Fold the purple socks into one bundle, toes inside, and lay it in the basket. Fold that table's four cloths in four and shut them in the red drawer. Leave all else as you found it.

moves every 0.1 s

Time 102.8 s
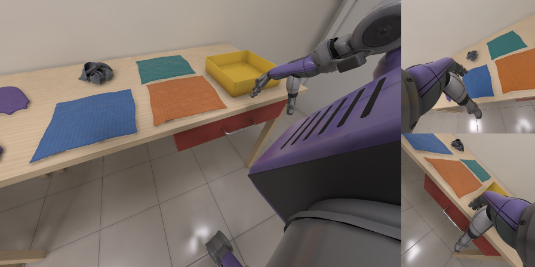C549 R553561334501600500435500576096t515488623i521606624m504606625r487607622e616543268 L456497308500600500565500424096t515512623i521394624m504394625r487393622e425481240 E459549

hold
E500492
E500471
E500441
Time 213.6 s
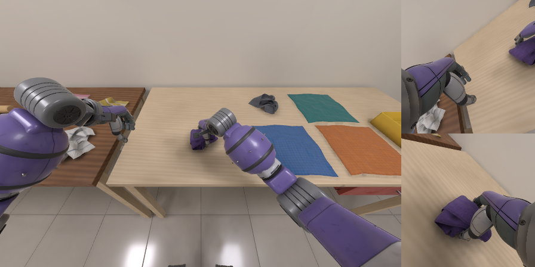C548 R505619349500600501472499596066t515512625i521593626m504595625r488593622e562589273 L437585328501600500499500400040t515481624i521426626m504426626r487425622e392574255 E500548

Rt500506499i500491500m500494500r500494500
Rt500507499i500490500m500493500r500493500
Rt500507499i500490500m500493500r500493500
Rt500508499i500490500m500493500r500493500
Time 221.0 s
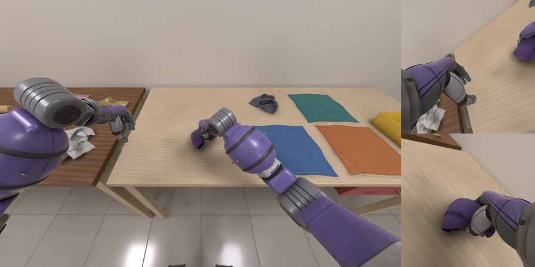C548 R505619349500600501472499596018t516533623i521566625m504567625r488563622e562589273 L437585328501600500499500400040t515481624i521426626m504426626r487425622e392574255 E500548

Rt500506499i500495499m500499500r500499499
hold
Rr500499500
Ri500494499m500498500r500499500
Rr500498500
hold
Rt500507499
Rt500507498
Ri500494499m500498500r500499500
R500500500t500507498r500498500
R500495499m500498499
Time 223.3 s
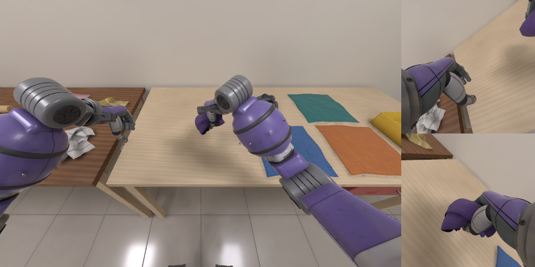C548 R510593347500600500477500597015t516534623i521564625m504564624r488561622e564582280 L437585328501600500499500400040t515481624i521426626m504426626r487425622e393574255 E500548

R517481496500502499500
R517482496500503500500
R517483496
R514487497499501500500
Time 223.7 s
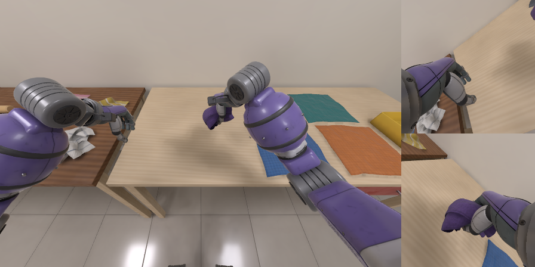C548 R517586345500600500480500598015t515534623i521564625m504564624r488561622e568580280 L437585328501600500499500400040t515481624i521426626m504426626r487425622e392574255 E500548

R509492498499501500500
R504496499
hold
hold
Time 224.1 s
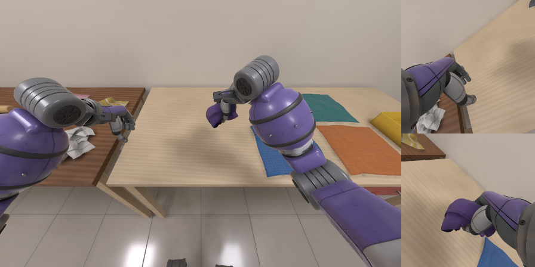C548 R520583345500600499481501598015t515534623i521564625m504564624r488561622e569579281 L437585328501600500499500400040t515481624i521426626m504426626r487425622e392574255 E500548

hold
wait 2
B500497500
B500491500
B500485500
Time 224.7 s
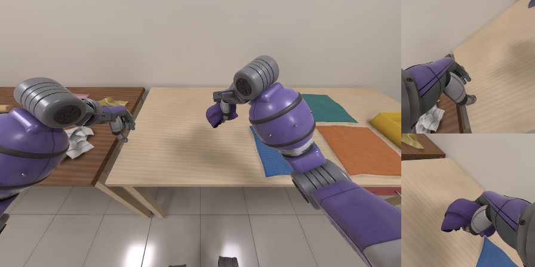C548 R520583344500600499481501598015t515534623i521564625m504564624r488561622e569579281 L438585329501600500498500400040t515481624i521426626m504426626r487425622e392574255 E500548

B500479500
B500473500
B500469500
B500466500
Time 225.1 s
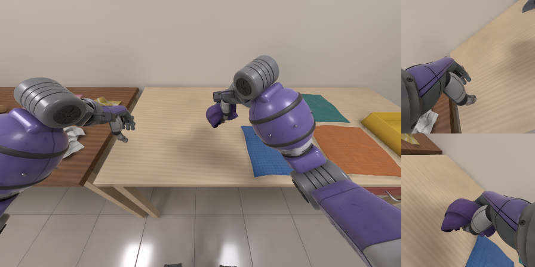C548 R520583345500600499481501598015t515534623i521564625m504564624r488561622e568579281 L437585328501600500498500400040t515481624i521426626m504426626r487425622e391574255 E500548

B500465500
B500465500
B500466500
B500470499
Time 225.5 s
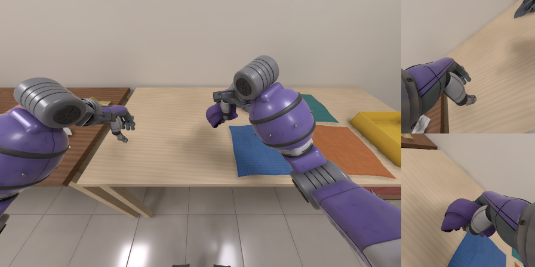C548 R520583345500600499481501598015t515534623i521564625m504564624r488561622e567579281 L437585328501600500499500400040t515481624i521426626m504426626r487425622e390574255 E500548

B500474499
B500478500
B500483500
B500490500
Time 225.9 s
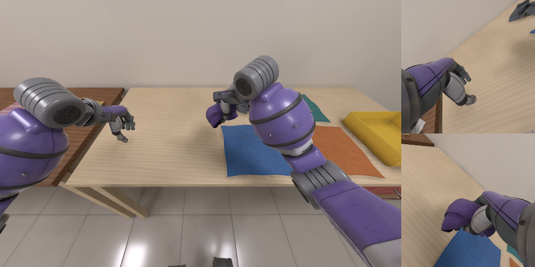C548 R520583345500600499481501598015t515534623i521564625m504564624r488561622e568579281 L437585328501600500499500400040t515481624i521426626m504426626r487425622e391574255 E500548

hold
B500500500
B500499500
hold
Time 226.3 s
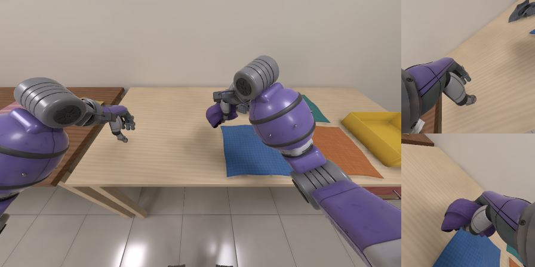C548 R520583344500600499481501598015t515534623i521564625m504564624r488561622e569579280 L438585329501600500498500400040t515481624i521426626m504426626r487425622e393574255 E500548

R502500500 B500497500
B500497500
B500496500
B500496500
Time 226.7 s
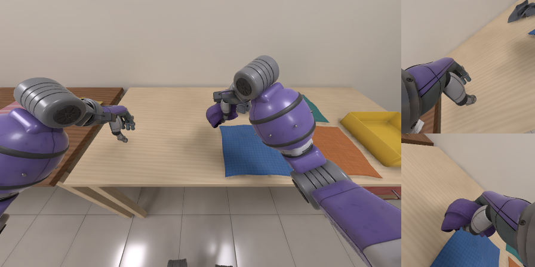C548 R520583344500600499481501598015t515534623i521564625m504564624r488561622e569579281 L437585328501600500499500400040t515481624i521426626m504426626r487425622e392574255 E500548

B500495500
B500494500
B500494500
B500494500
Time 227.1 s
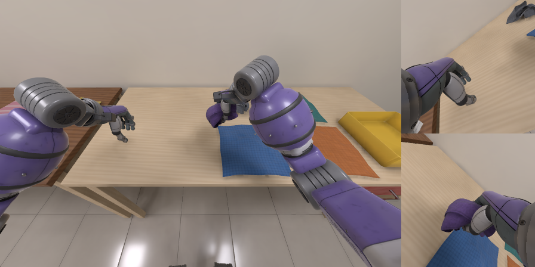C548 R520583344500600499481501598015t515534623i521564625m504564624r488561622e569579281 L437585328501600500499500400040t515481624i521426626m504426626r487425622e392574255 E500548

B500493500
B500492500
B500492500
B500492500
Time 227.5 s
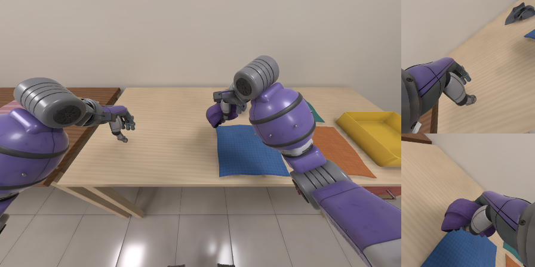C548 R520583344500600499481501598015t515534623i521564625m504564624r488561622e569579281 L437585328501600500499500400040t515481624i521426626m504426626r487425622e392574255 E500548

B500492500
B500491500
B500490500
B500490500
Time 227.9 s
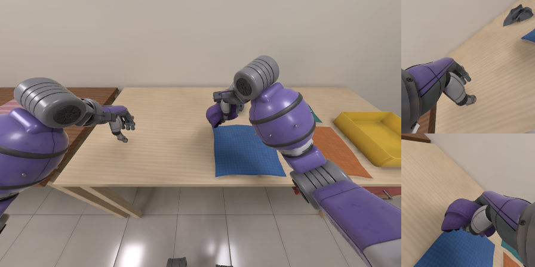C548 R520583344500600499481501598015t515534623i521564625m504564624r488561622e569579281 L437585328501600500499500400040t515481624i521426626m504426626r487425622e392574255 E500548

B500490500
B500490500
B500490500
B500489500
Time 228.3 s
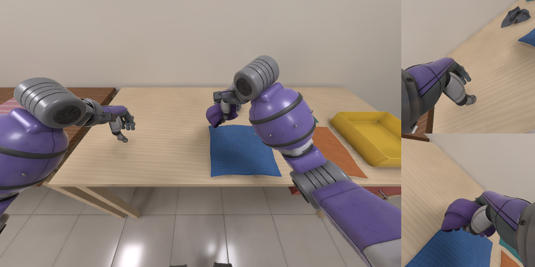C548 R520583344500600499481501598015t515534623i521564625m504564624r488561622e569579281 L437585328501600500499500400040t515481624i521426626m504426626r487425622e392574255 E500548

B500489500
B500489500
B500489500
B500489500
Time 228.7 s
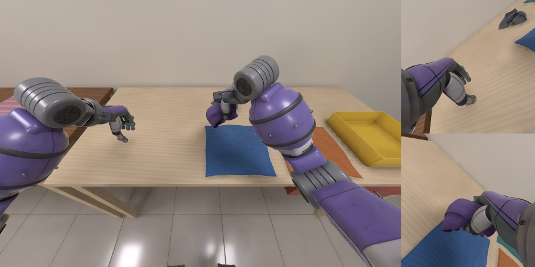C548 R520583344500600499481501598015t515534623i521564625m504564624r488561622e569579281 L437585328501600500499500400040t515481624i521426626m504426626r487425622e392574255 E500548

B500489500
B500489500
B500489500
B500489500
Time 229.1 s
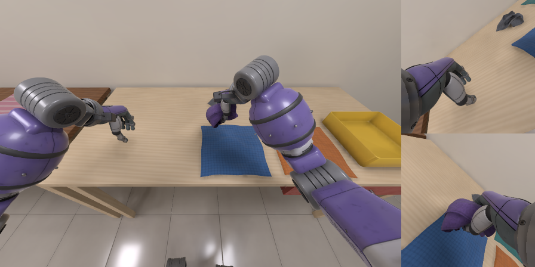C548 R520583344500600499481501598015t515534623i521564625m504564624r488561622e569579281 L437585328501600500499500400040t515481624i521426626m504426626r487425622e392574255 E500548

B500489500
B500490500
B500490500
B500490500
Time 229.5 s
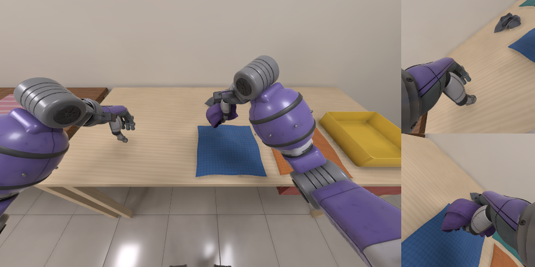C548 R520583345500600499481501598015t515534623i521564625m504564624r488561622e569579281 L437585328501600500499500400040t515481624i521426626m504426626r487425622e392574255 E500548

B500490500
B500490500
B500491500
B500492500
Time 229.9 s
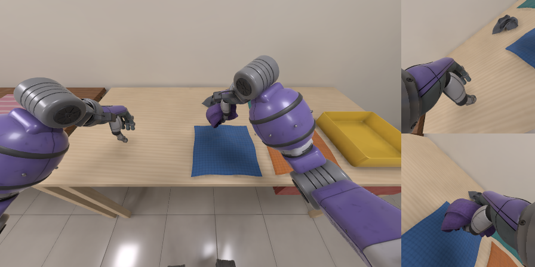C548 R520583345500600499481501598015t515534623i521564625m504564624r488561622e569579281 L437585328501600500499500400040t515481624i521426626m504426626r487425622e392574255 E500548

B500492500
B500492500
B500493500
B500493499
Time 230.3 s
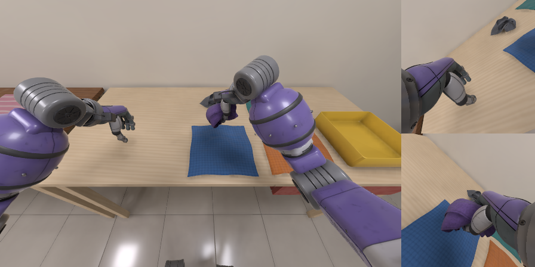C548 R520583345500600499481501598015t515534623i521564625m504564624r488561622e569579281 L437585328501600500499500400040t515481624i521426626m504426626r487425622e392574255 E500548

B500494499
B500494500
B500495501
B500495500
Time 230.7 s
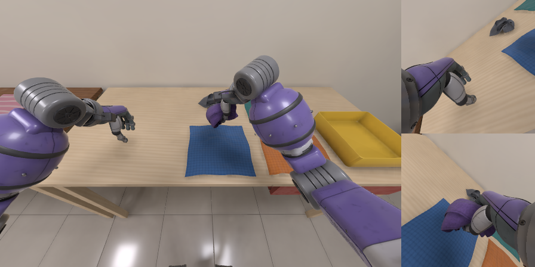C548 R520583344500600499481501598015t515534623i521564625m504564624r488561622e569579281 L437585328501600500499500400040t515481624i521426626m504426626r487425622e392574255 E500548

B500496500
B500497500
B500497500
hold
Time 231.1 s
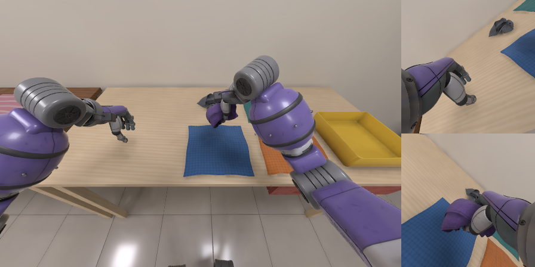C548 R520583344500600499481501598015t515534623i521564625m504564624r488561622e569579281 L437585328501600500499500400040t515481624i521426626m504426626r487425622e392574255 E500548

B500499500
hold
B500498500
B500495500
